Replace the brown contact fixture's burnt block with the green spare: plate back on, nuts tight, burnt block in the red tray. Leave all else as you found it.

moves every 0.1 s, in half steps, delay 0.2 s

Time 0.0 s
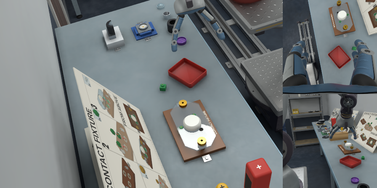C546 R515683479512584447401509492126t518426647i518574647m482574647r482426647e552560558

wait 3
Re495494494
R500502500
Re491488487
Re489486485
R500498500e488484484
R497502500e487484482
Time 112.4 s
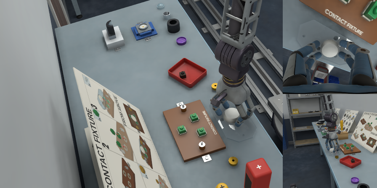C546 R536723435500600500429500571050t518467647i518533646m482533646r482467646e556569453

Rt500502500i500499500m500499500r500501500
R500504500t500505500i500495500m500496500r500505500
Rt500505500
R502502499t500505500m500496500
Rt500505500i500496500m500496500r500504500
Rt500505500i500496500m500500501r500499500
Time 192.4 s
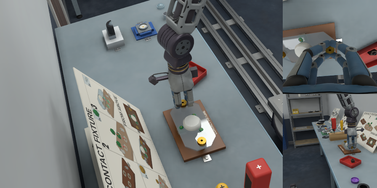C546 R499715445500600499495501600000t518494646i518506646m482506647r482494647e543571470

R500498500500614500500t500509496m500485493r500514493
R500498500500574500500t500505497i500492496m500491495r500509495
R500500500500530500500t500497499i500502498m500501498r500499498
Rt500491500i500508500m500508499r500491500
Rt500492501i500509501m500508501
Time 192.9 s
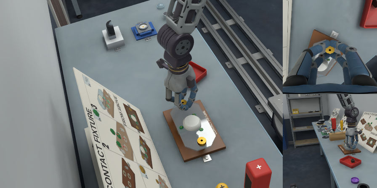C546 R499715445500600499574500567000t519494646i518506646m482506647r482494646e543572470

Rt500494501i500508502m500507501r500492501
Ri500504501
R500500500500492500500i500501500r500499500
R500500500500450500500
R500500500500404500500
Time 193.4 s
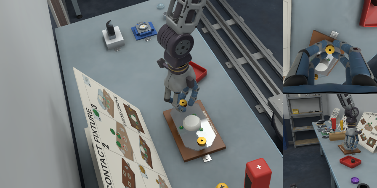C546 R499715445500600499574500567014t519485646i518515647m482515647r482485647e543572470

R500500500500382500500
R500500500500380500500
R500500500500380500500
R500500500500378500500
R500500500498378501500
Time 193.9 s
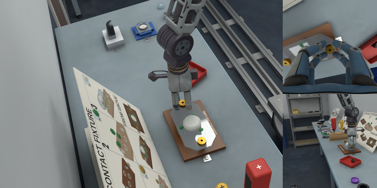C546 R499715445500600500493500600014t519485646i518515647m482515647r482485647e543572470

R500500500498378501500
R500500500500378500500
R500500500500378500500
R500500500500380500500
R500500500500380500500
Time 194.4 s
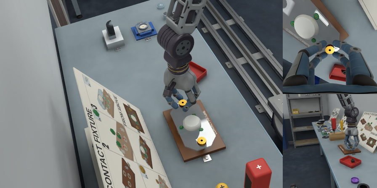C546 R499715445500600500407500536014t519485646i518515647m482515647r482485647e543572470

R500500500500378500500
R500500500500378500500
R500500500500378500500
R500500500500378500500
R500500500500380500500
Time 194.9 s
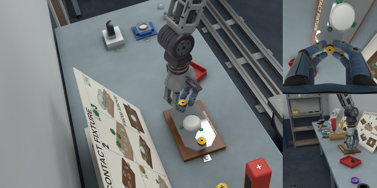C546 R499715445500600500427500432014t519485646i518515647m482515647r482485647e543572470

R500500500500380500500
R500500500500378500500
R500500500500378500500
R500500500500378500500
R500500500500378500500t500502500i500498500m500498500r500502500
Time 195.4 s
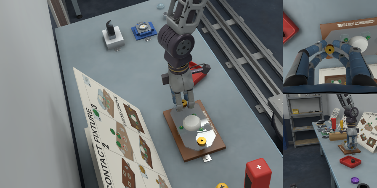C546 R499715445500600500530500405014t519485646i518515647m482515647r482485647e543571470

R500500500500378500500t500505500i500495500m500495500r500505500
R500500500500380500500m500495500
R500500500500380500500t500505500i500495500m500495500r500505500
R500500500500386500500t500505500i500495500m500495500r500505500
R500500500500428500500t500505500i500495500m500495500r500505500
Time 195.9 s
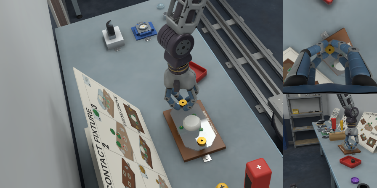C546 R499715445500600500599500485005t519490646i518511647m482511647r482489647e543571470

R500500500500474500500t500502500i500497500m500497500r500503500
Rt500502498i500495497m500495497r500505497
R500500500500500500500t500508496i500488494m500488494r500512494
R500500500500508500500t500509496i500487494m500487494r500513494
R500500500500550500500t500507498i500490496m500490496r500510496
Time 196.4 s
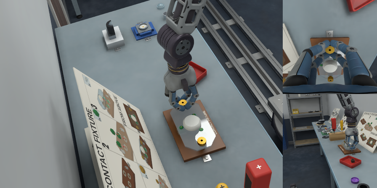C546 R499715445500600500596500528000t519494646i518507647m482506646r482493646e543572470

R500500500500594500500
R500500500500616500500
R500500500500620500500i500489495m500489495r500511495
R500500500500622500500t500508496i500487494m500487494r500512494
R500500500502622499500t500509496i500486494m500486494r500513494
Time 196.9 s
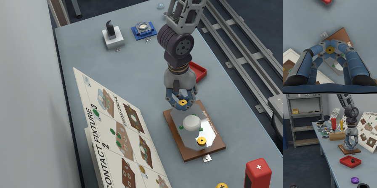C546 R499715445500600500592500461000t519495646i518507646m482506646r482494646e543572470

R500500500502622499500
R500500500500622500500
R500500500500622500500
R500500500500622500500
R500500500500622500500r500513494
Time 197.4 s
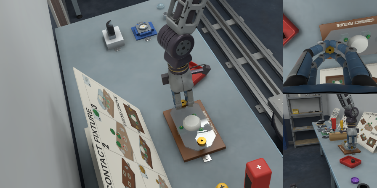C546 R499715445500600500505500400000t519495647i518506646m482506646r482494646e543572470

R500500500500620500500
R500500500500620500500
R500500500500622500500
R500500500500622500500
R500500500500622500500
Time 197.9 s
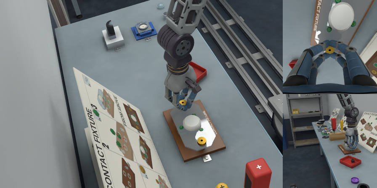C546 R499715445500600500412500452000t519495647i518506646m482506646r482494646e543572470

R500500500500622500500
R500500500500622500500
R500500500500620500500
R500500500500620500500
R499500498500622500500
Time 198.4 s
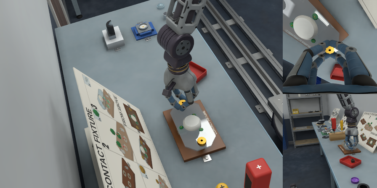C546 R499716445500600500426500567000t519495647i518506646m482506646r482494646e543572470

R499500498500622500500
R500500500500622500500
R500498500500622500500
R499500498502620499500
R499500498502612499500
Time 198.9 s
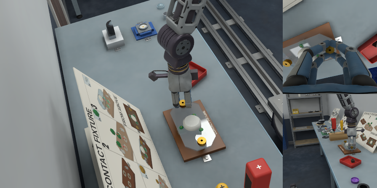C546 R499715445500600500528500596000t519495647i518506646m482506647r482495646e543572470

R500500500500574500500t499505497i500492496m500492496r500508496
R500500500500530500500t499497499i500502498m500501498r500498499
Rt499491500i500508500m500508500r500491500
Ri500509500m500508500
Rt500494501i500508501m500508501r500493501
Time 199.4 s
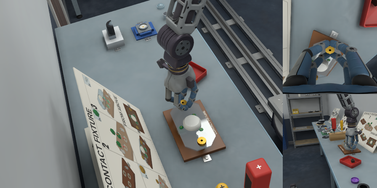C546 R499716445500600500574500567000t518493646i518507646m482507646r482493646e542572470

hold
R500500500500492500500i500501500m500502500
R500500500500450500500
R500500500500404500500m500499500
R500500500500384500500
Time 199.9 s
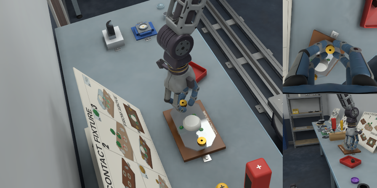C546 R499716445500600500570500572014t518485647i518515646m482516647r482486646e543572470

R500500500500380500500
R501500502498378501500
R501500502498378501500
R500498500500378500500
R499500498500378500500
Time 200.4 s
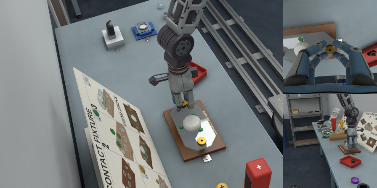C546 R499716445500600500470500595014t518485647i518515646m482515647r482485646e543572470

R500500500500380500500
R500500500500380500500
R500500500500378500500
R500500500500378500500
R500500500500378500500
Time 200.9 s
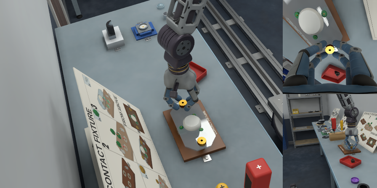C546 R499715445500600500401500515014t518485647i518515646m482515647r482485646e543572470

R500500500500378500500
R500500500500378500500
R500500500500378500500
R500500500500380500500
R500500500500380500500
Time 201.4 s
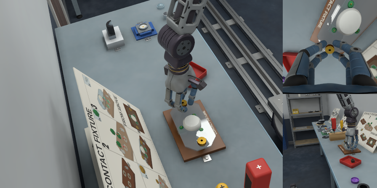C546 R499715445499600500444500417014t518485647i518515646m482515647r482485646e543572470

R500500500500378500500
R500500500500378500500t500502500m500498500r500501500
R500500500500378500500t500506500i500496500m500495500r500505500
R500500500500378500500
R500500500500378500500t500506500i500496500m500495500r500505500
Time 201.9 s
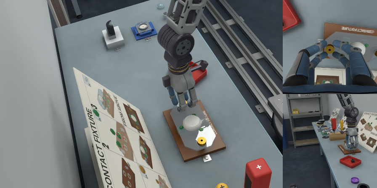C546 R499715445500600500551500414013t518486647i518515646m482514647r482486646e543572470

R500500500500386500500t500506500i500496500m500495500r500505500
R500500500500428500500i500496500m500495500r500505500
Ri500496500m500495500r500505500
Ri500495500m500500499
Ri500495500m500501499
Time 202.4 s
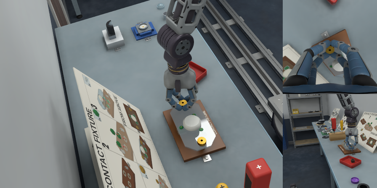C546 R499715445500600500599500484000t519495647i518510647m482507647r482492647e543572470

R500500500500508500500t500506497i500494497m500492496r500508496
R500500500500550500500t500510495i500488494m500485494r500514493
R500500500500594500500t500513494i500484491m500481492r500517491
R500500500500616500500t500511495i500486493m500484493r500515493
R500500500500622500500t500512494i500485492m500483491r500517491
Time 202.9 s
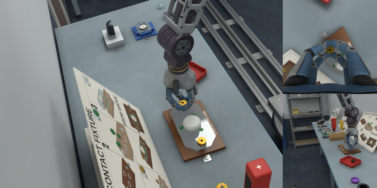C546 R499715445500600500592500460000t519496647i518507646m482506646r482495647e543572470

R500500500502622499500t499511494m500483492r500516492
R500500500502622499500
R500500500500622500500r500517491
R500500500500622500500
R500500500500622500500m500485492
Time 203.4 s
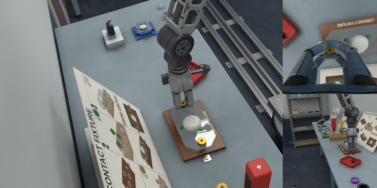C546 R499715445500600500505500400000t519496646i518507646m482503646r482497646e543572470

R499500498500622500500
R499500498500622500500r500514493
R499500498500622500500
R500500500500622500500
R500500500500622500500
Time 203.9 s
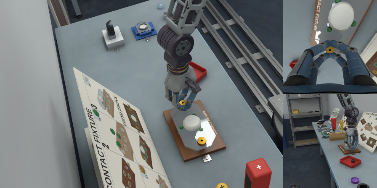C546 R499716445500600500412500453000t519496646i518507646m482503646r482497645e543572470

R499500498500622500500
R499500498500620500500
R500500500500620500500t500512494
R500500500500622500500
R500500500502622499500t500510495i500487494m500485493r500512494
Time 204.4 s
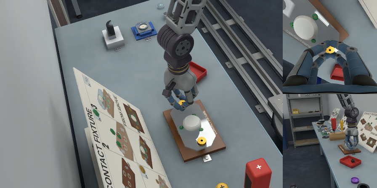C546 R499716445500600500419500558000t519496647i518507646m482505646r482497646e543572470

R499500498502622499500t500510495i500488494m500483492r500513493
R500500500500622500500t499508496i500492496m500487494r500508496
R499500498501622502500i500491496r500508496
R499500498501622502500t499509496i500490496m500484492r500511495
R500500500500614500500t500509496i500492496m500486493r500507496
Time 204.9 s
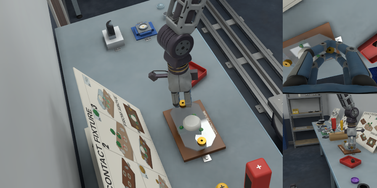C546 R499716445500600500518500598000t519496646i518505645m482506647r482499645e542572470

R500500500500574500500t500509496i500491496m500484492r500508496
R501500502t500508496i500494497m500486493r500506497
Rt500510495i500493497m500485493r500507497
R500500500t499512494i500491496m500483492r500509496
Ri500490495r500509495
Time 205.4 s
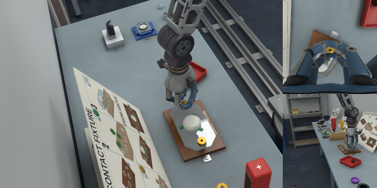C546 R499716445500600500574500567000t519494647i518504645m482507647r482500644e543572470

R500498500t500507496i500495497m500489494r500503498
Rt500496498i500505500m500501497r500491501
Rt500489499i500513502m500510499r500483502
Rt500489500m500512501r500482503
Ri500511502m500510501r500484503
Ri500504501r500494501
R500498500r500499500
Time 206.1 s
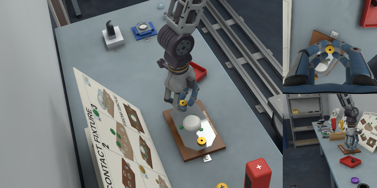C546 R499715445500600500574500567018t519483647i518517646m482517647r482483646e543572470

R500490500t500496500i500504500m500504500r500498500
R500480500t500493500i500507500m500507500r500494500
R502462499t500490500i500510500m500510500r500491500
R504446499498494504500t500489500i500511500m500511500r500489500
R515432494493474517500t500489500i500512500m500511500r500488500
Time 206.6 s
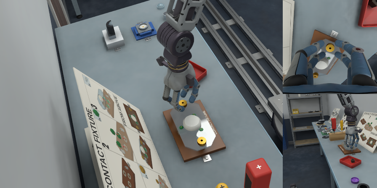C546 R499712445500600500574500567029t519477647i518523647m482523646r482478647e543570470

R523434488487458529500t500489500i500512500m500511500r500488500
R523454488490464527500i500508500m500508500
R513478493494478516500
R508490494497486510500
R508492497499488508500
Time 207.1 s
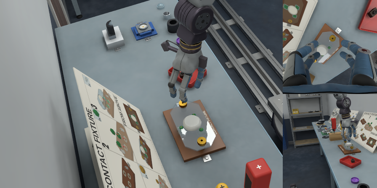C546 R503698442483598491554517582060t519462647i518538647m482538647r482462647e552553472

R508492497498486511500
R506492498498486511500
R506492498498488511500
R508492494497488510500
R510492493497488510500
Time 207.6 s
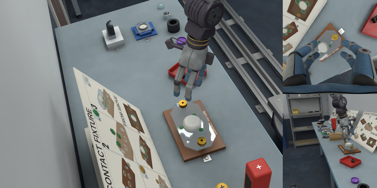C546 R504695441475596485540524588062t519461647i518539647m482539647r482461647e555549472

R508492497500488510500
R506492498500488510500
R510488493502484516500
R516484491505478524500
R519480492507474530500
